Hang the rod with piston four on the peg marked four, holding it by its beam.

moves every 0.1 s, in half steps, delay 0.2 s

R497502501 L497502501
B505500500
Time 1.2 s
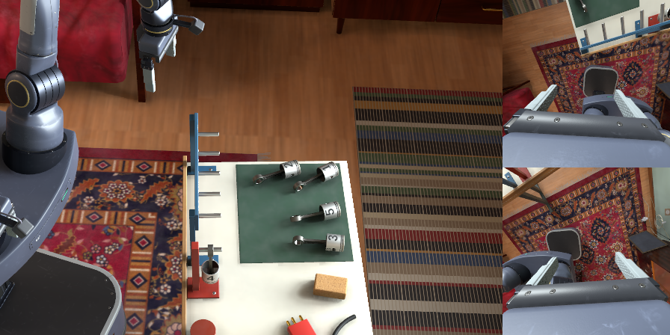C550 R396821458500600500470500405110e330783497 L459830591500600500470500405110e393784633

B516500500
B532500500
B545500500
B555500500
B559500501
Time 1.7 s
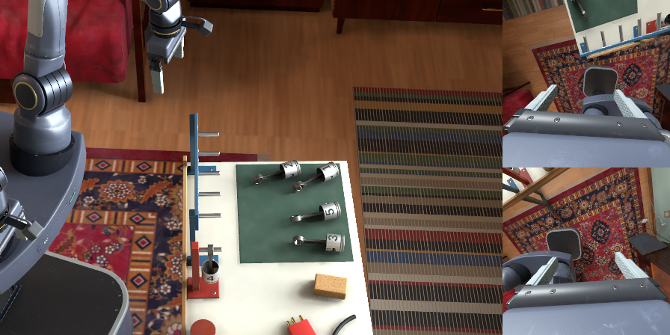C550 R406821455500600500470500405110e341783493 L469830588500600500470500405110e404784629

B558500501
B550500500
B540500500
B526500500
hold
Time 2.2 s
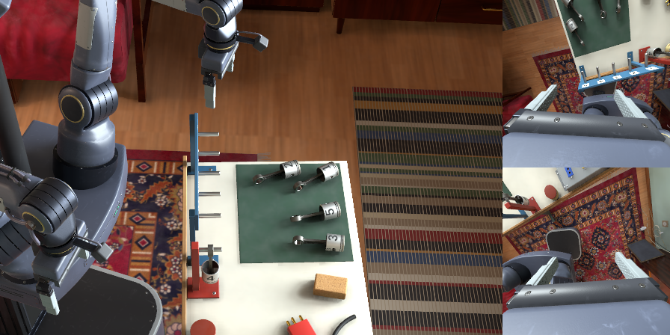C550 R433821446500600500470500405110e366783485 L496830580500600500470500405110e429784621

hold
hold
hold
hold
hold
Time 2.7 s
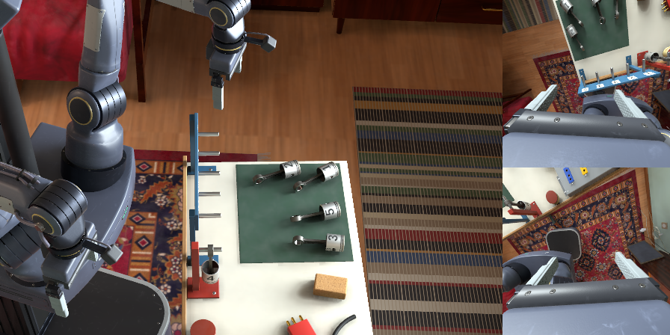C550 R434821446500600500470500405110e369783484 L497830579500600500470500405110e432784621

hold
hold
hold
hold
L498508484501498503497
L497514463500494504490
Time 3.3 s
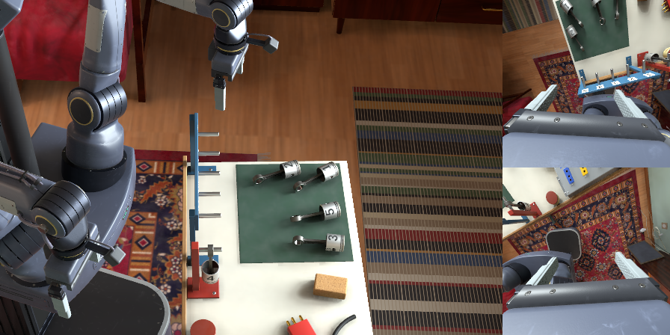C550 R435821446500600500470500405110e369783484 L498830579500600500470500405110e432784621

L498524433501492509500
L497530413501488513482
L495536402503486514500
L496536400501486513491
L495536397501486515500
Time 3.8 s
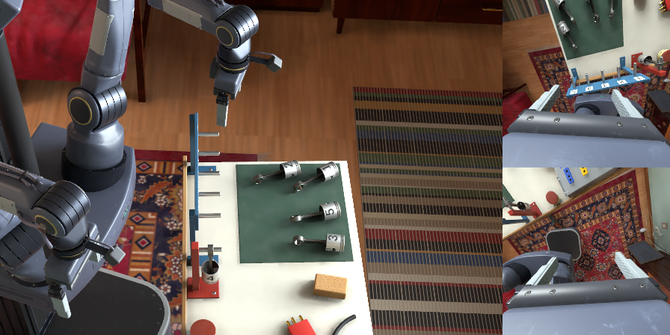C550 R435821446500600500470500405110e369783484 L497836561491600501478499402092e443784612

L495534397501486515493
L495536395501486515500
L497536398501486513492
L497536398501486513500
L495536397501488515493
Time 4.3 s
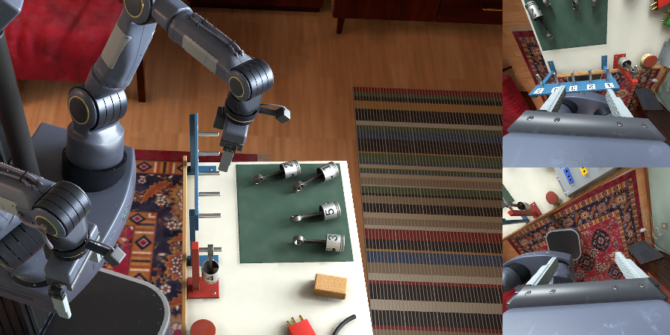C550 R435821446500600500470500405110e369783484 L497844537479598501489499401070e459789593

L494542403500488517500
L493552412500488522496
L492564426501490526500
L492574437499492530500
L491582456498492532500
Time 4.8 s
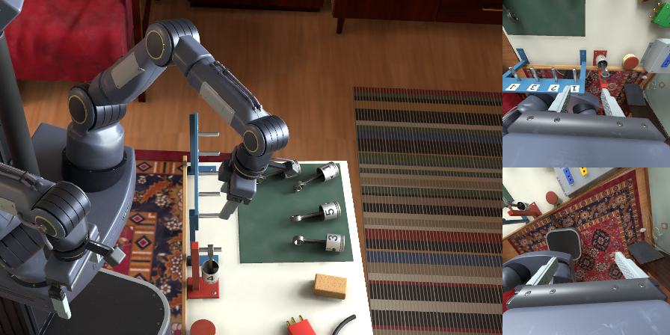C550 R435821446500600500470500405110e369783484 L496854512463593500501500400058e471801572

L490586470498494533500
L489586485497498535500
L489582496498498533497
L491570501498498527497
L493550502498500521500
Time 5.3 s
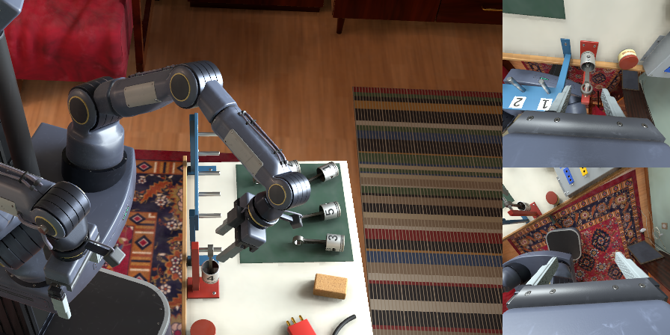C550 R435821445500600500470500405110e369783484 L494878502435576497505500400058e483819563

L495528502499500513497
hold
hold
L499502504
hold
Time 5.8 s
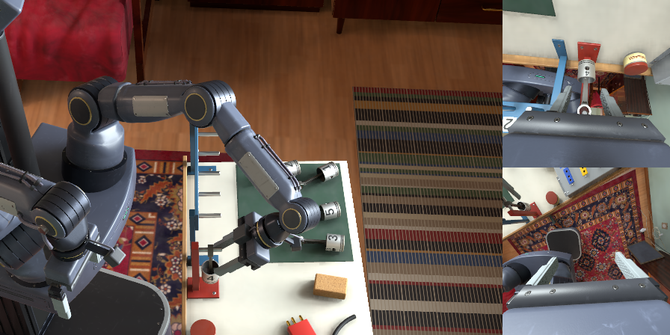C550 R435821446500600500470500405110e369783484 L494884502428569496506500400055e487825562

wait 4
L497502503
hold
hold
hold
L486510503498500499486
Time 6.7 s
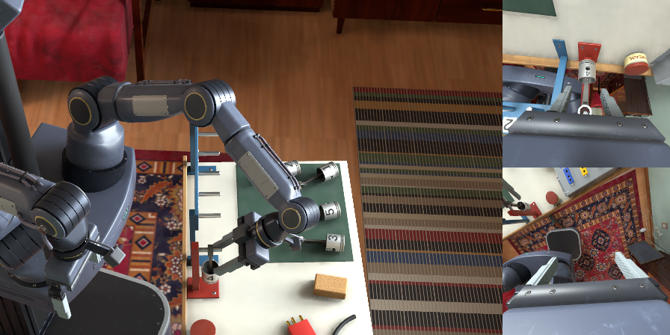C550 R435821446500600500470500405110e369783484 L493884502428569496506500400055e487825562

L476520501500500500471
L470526501
L472526500
L482518502
L492508503
hold
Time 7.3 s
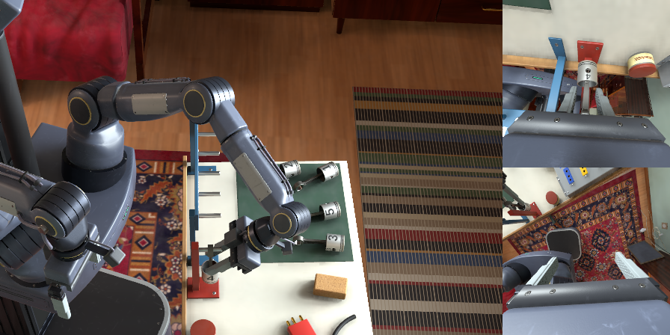C550 R435821446500600500470500405110e369783484 L488890502428569496506500400026e486823563

L499500504498500499474
hold
hold
hold
hold
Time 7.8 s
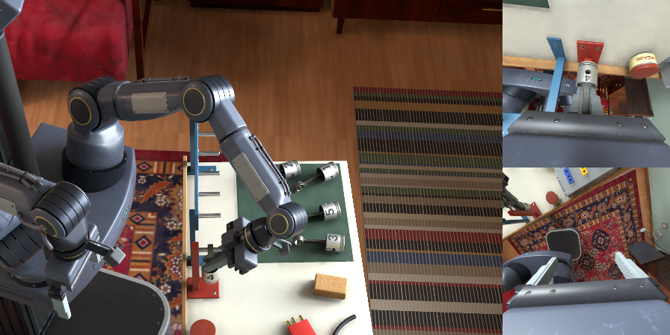C550 R435821446500600500470500405110e369783484 L488890502428569496506500400011e486822564

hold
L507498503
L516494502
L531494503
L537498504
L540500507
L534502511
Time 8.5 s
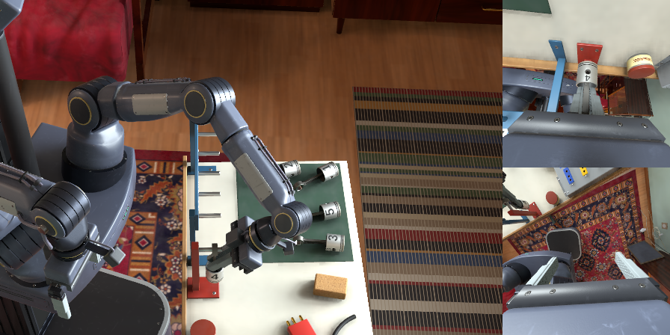C550 R435821446500600500470500405110e369783484 L492889503428569496506500400011e487826562

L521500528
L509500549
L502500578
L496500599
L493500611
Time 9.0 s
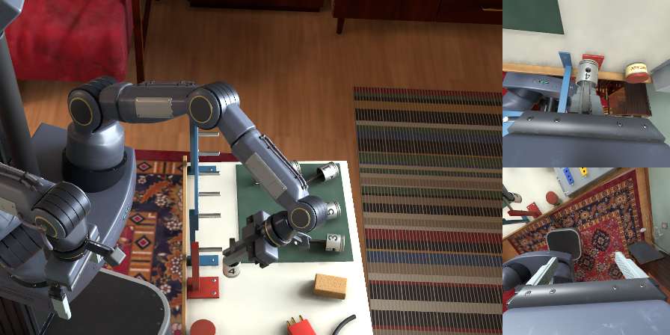C550 R435821445500600500470500405110e369783484 L498888509428569495506499400011e489824568

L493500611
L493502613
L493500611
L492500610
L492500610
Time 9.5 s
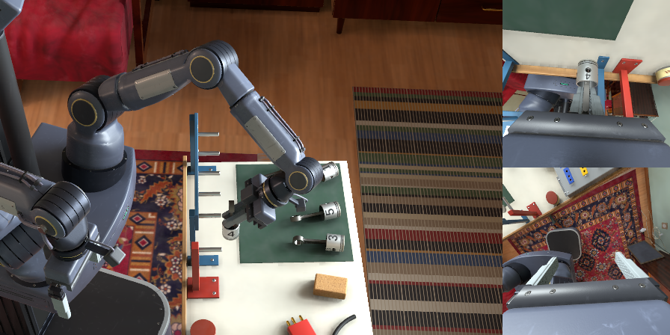C550 R435821446500600500470500405110e369783484 L497889537428569495506499400011e486813588

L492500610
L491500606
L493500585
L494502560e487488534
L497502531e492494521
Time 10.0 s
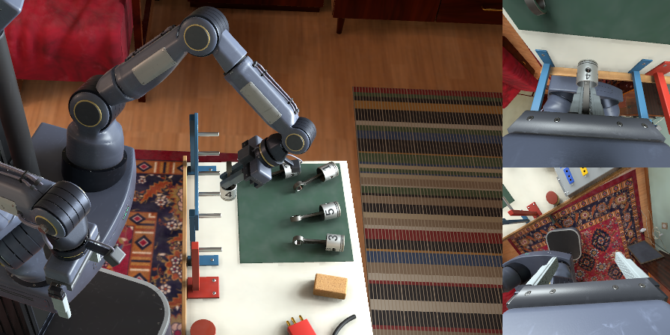C550 R435821446500600500470500405110e369783484 L495889565428569495506499400011e481806603

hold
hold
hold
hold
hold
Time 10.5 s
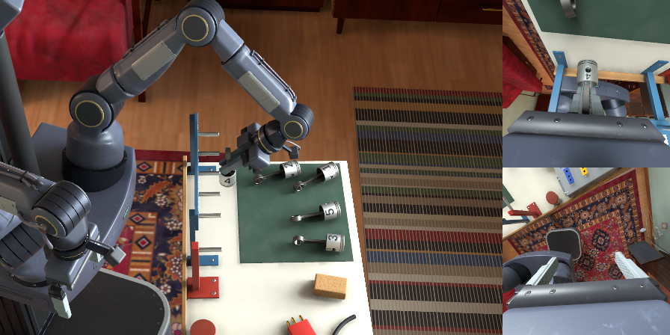C550 R435821446500600500470500405110e369782484 L494889570428569496506500400011e480806605

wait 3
L490500498
L477500498
L468500498
L464500499
L462500498
L464502499
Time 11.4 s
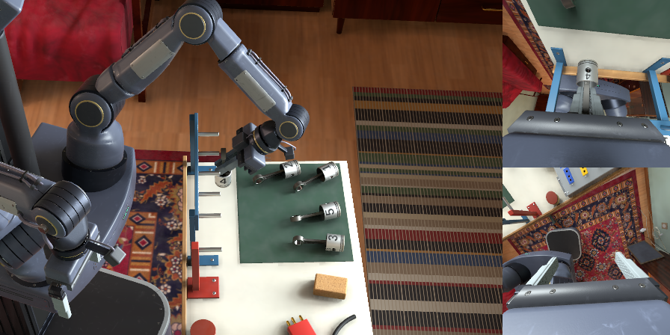C550 R435821446500600500470500405110e369782484 L489889570428569496506500400011e478803606

L472506500
L483508500
L491506501
hold
hold
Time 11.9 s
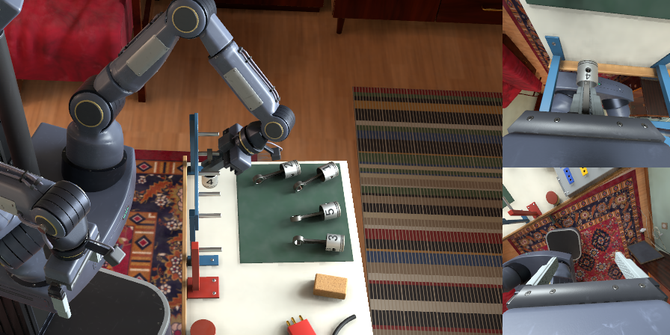C550 R435821446500600500470500405110e369782484 L483889569428569495506499400011e475801607

hold
L497504501501500498529
hold
hold
hold
hold
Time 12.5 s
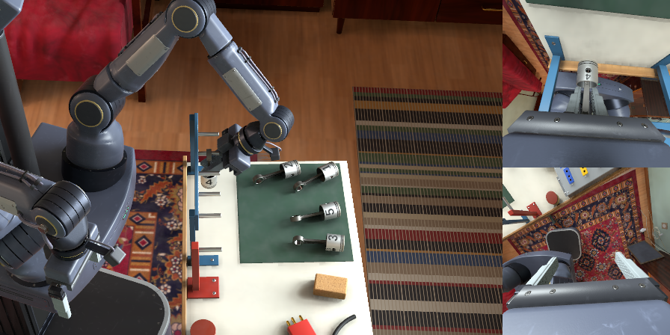C550 R435821446500600500470500405110e369782484 L483890569428570496506500400040e475801607

hold
L506494500500500496500
L519480501501500487500
L532458502500500477500
L542434503502500467500
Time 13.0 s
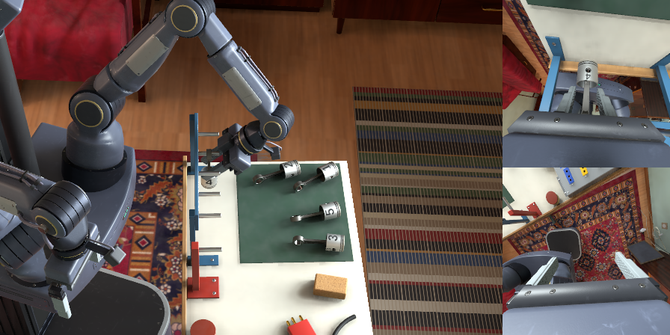C550 R435821446500600500470500405110e369782484 L485888569431572496506500400040e474800607

L544416504502500462500
L540404503502500462500
L533412502502500467500
L525432501501500475500
L515458501502500484500
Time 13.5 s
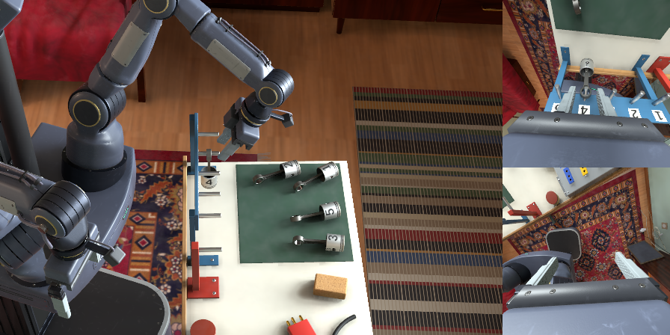C550 R434821446500600500470500405110e369782484 L495867570456590497506500400040e458790610

L506484502500500494500
hold
hold
hold
hold
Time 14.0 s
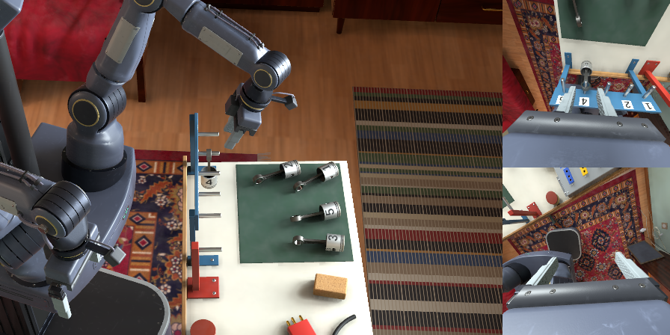C550 R435821446500600500470500405110e369782484 L498861570463593498506500400040e455788611

hold
hold
hold
hold
hold
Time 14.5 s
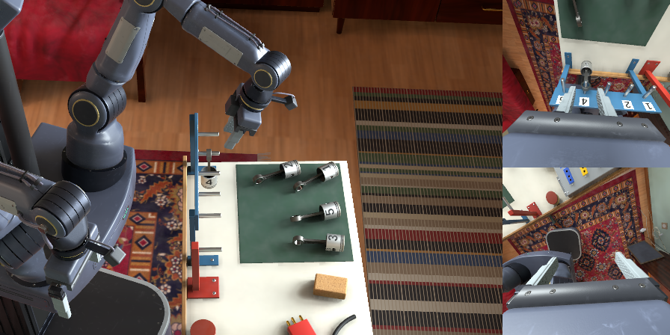C550 R435821446500600500470500405110e369782484 L497861570463593498506500400040e455788611

hold
hold
hold
hold
hold
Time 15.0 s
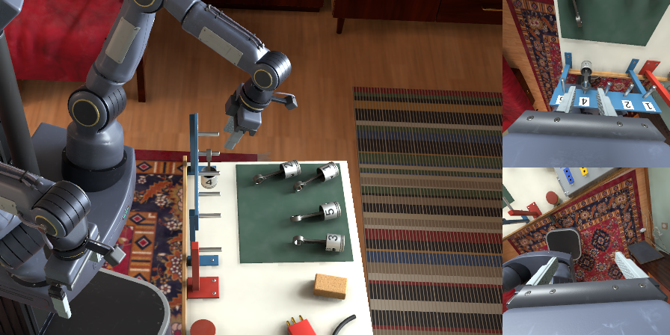C550 R435821446500600500470500405110e369782484 L497861570462593498506500400040e455788611

done
